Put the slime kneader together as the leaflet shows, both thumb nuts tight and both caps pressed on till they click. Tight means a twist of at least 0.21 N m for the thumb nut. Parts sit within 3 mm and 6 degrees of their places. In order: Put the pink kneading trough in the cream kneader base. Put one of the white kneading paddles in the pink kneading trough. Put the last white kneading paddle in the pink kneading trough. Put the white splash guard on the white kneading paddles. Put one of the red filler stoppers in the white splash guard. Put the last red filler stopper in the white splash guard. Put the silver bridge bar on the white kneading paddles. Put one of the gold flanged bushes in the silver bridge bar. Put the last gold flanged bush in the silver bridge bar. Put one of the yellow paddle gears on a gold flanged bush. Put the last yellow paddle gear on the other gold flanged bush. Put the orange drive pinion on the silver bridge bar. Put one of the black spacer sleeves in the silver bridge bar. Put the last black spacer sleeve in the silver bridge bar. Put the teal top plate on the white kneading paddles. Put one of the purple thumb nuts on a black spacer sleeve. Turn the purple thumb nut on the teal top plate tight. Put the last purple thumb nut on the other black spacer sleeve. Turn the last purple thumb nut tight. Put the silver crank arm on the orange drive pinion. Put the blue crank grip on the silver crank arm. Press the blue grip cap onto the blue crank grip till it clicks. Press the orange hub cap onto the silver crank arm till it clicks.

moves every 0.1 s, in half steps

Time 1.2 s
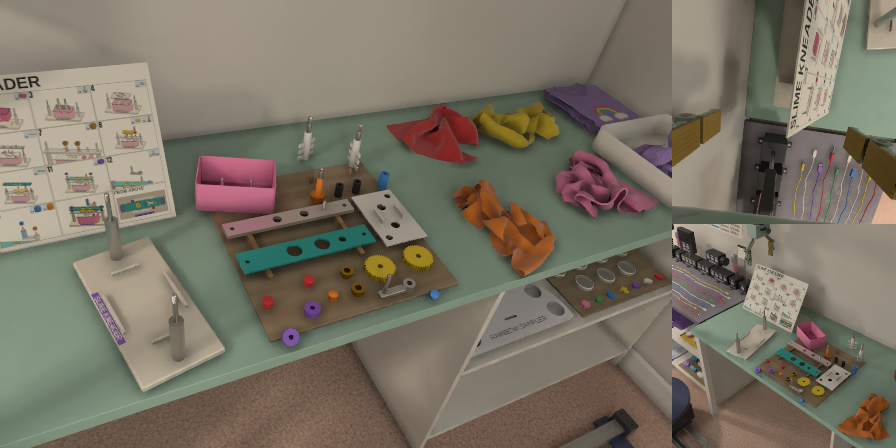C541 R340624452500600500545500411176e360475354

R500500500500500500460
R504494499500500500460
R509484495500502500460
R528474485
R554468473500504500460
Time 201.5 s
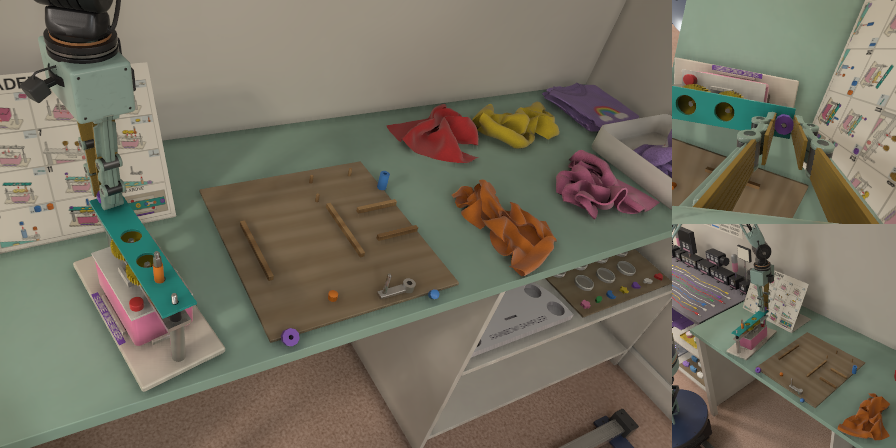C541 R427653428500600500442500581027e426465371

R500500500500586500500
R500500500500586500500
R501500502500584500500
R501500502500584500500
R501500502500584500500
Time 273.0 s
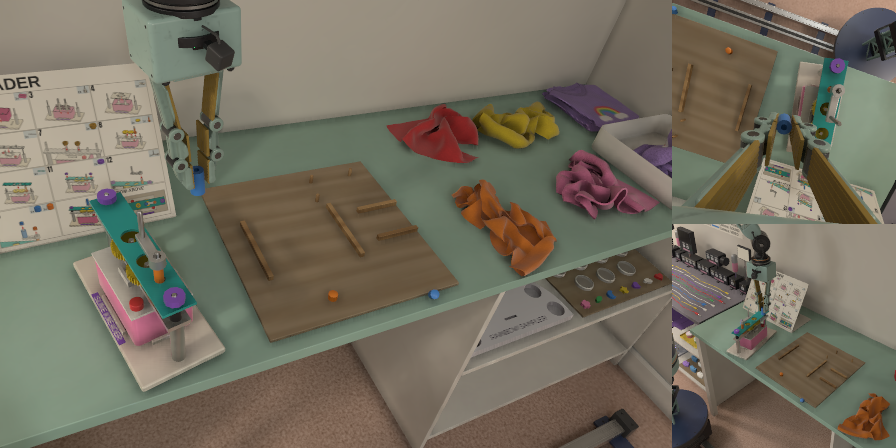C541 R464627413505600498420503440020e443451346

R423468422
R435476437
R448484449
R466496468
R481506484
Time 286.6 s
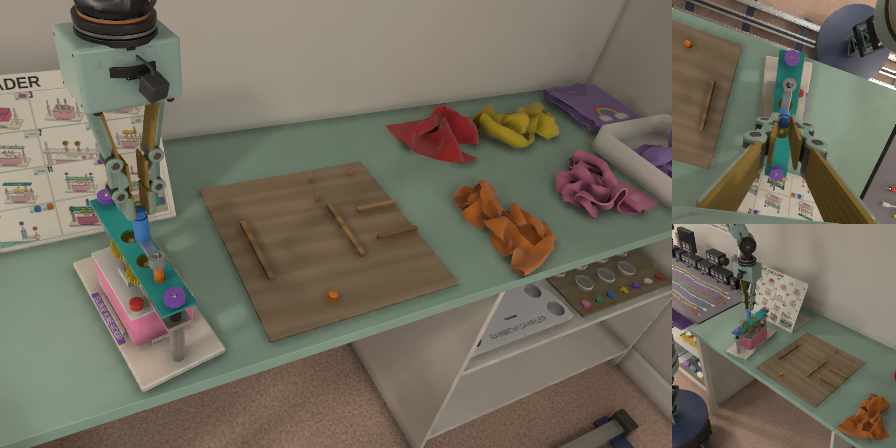C541 R448633401501600496420499440016e436449344

R501512497
R500512496
R500512496
R500510496
R500506496
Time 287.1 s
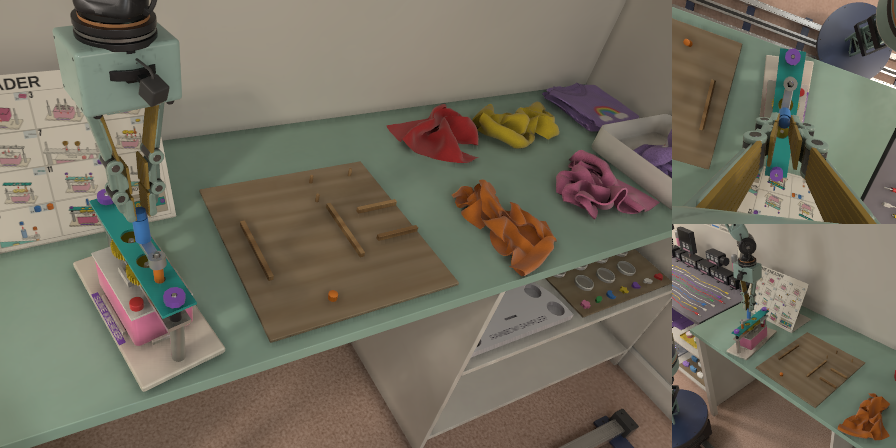C541 R448634402502600496420499440016e436449344

R500502496
R501498497
R501492497498500501500
R502490499
R500492500
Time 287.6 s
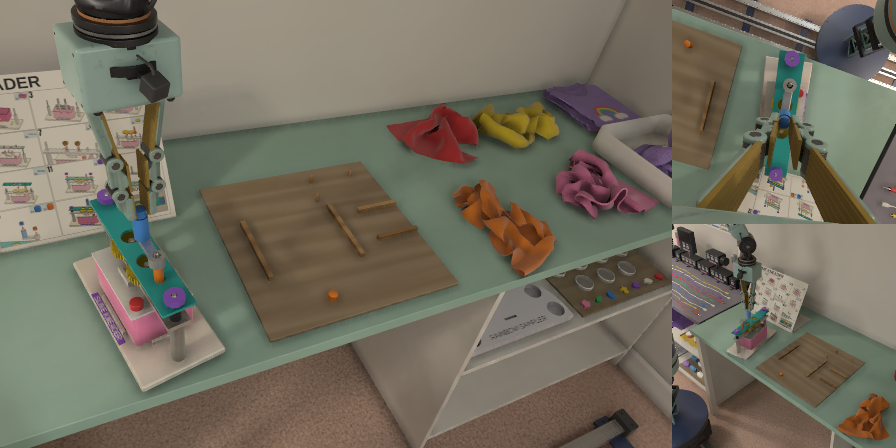C541 R448633401501600496420498440016e436448343

hold
R500498500
hold
hold
hold
R498502501
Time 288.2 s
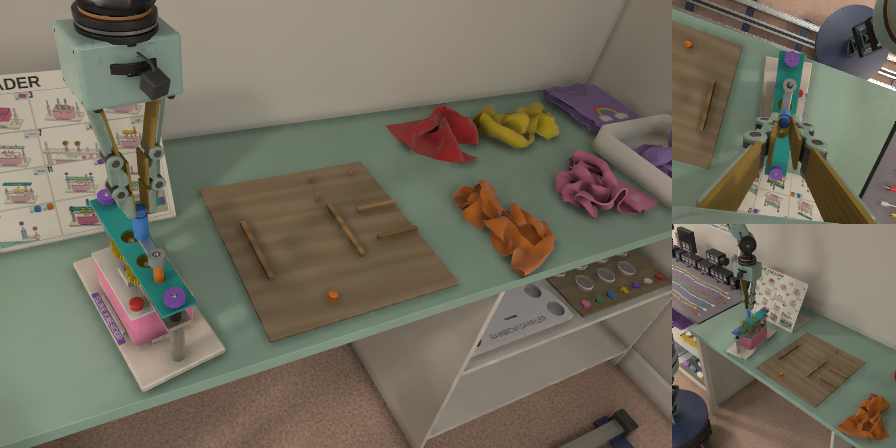C541 R448632401501600496420498440016e436448343

R497504499
R497506499
R499504498500500500512
R499502498
hold
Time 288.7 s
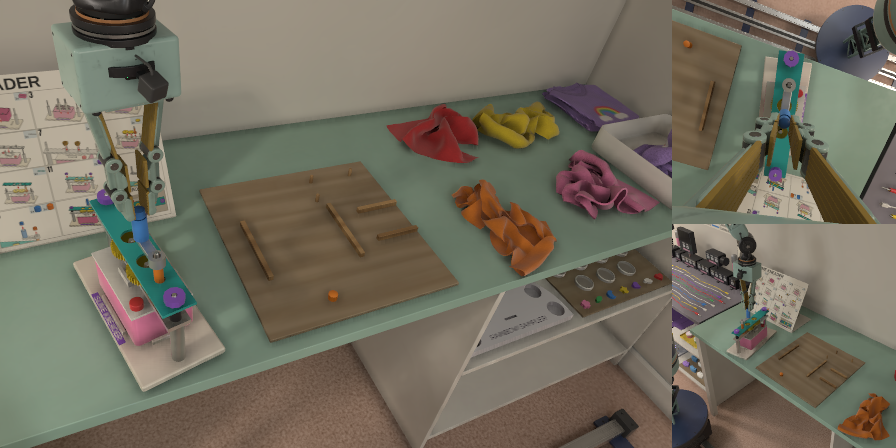C541 R448633401502600495420499440022e436448343

hold
hold
hold
R500498500
R501488502
R505476502500500500503
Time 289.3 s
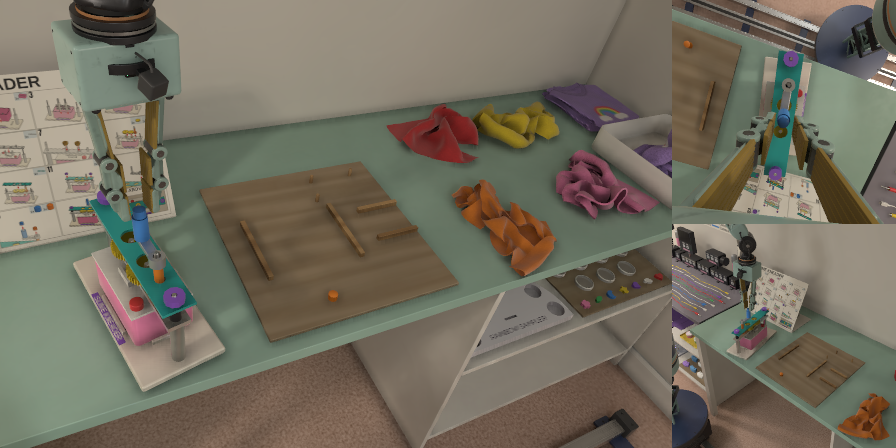C541 R448631401501600495420498440029e436448343

R526466505
R553464510
R588470518
R612480524500500500500
R628498528502500499500
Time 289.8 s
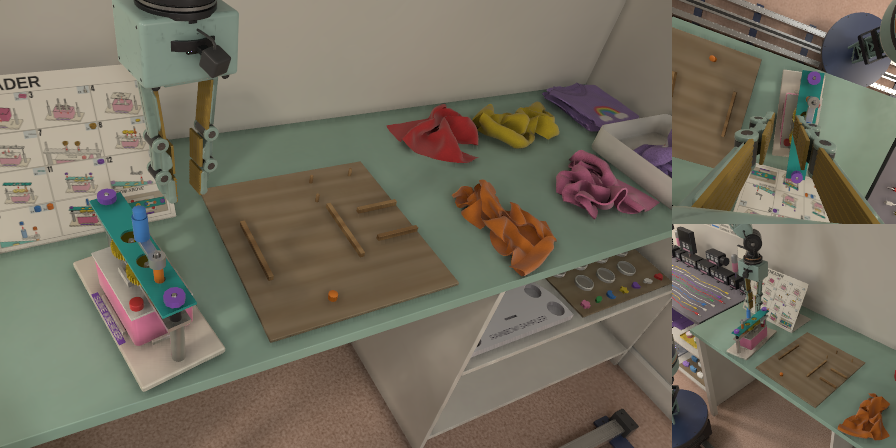C541 R467624405500600496420498440032e443447338

R635512528
R632528527501500497500
R630538525
R625552525502500495500
R619564525504500494500
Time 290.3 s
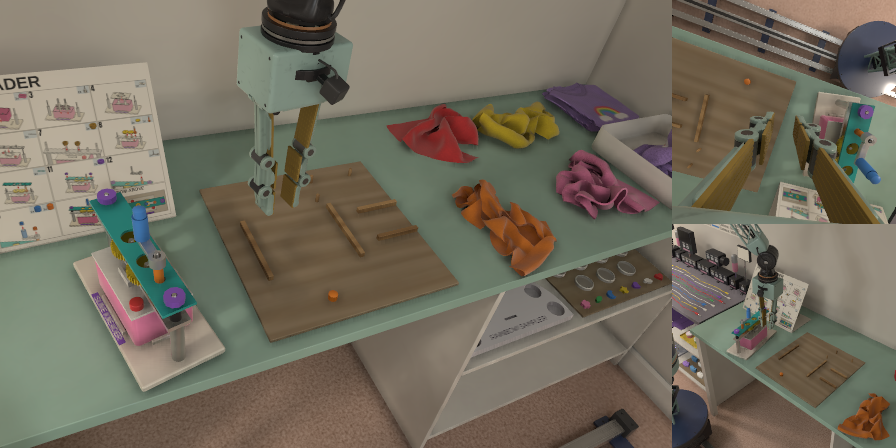C541 R500633412498600497420497440032e463456347

R612580524
R600592522504500494500
R586606518
R571614513
R551618510505500496500
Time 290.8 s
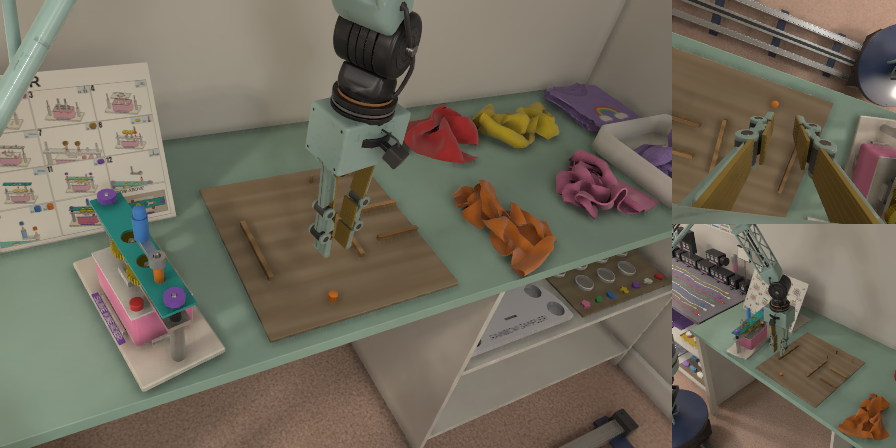C541 R523658416498600497420497440032e485474362

R534614506
R519596504
R508576503504500494500
R502552499
R500532500
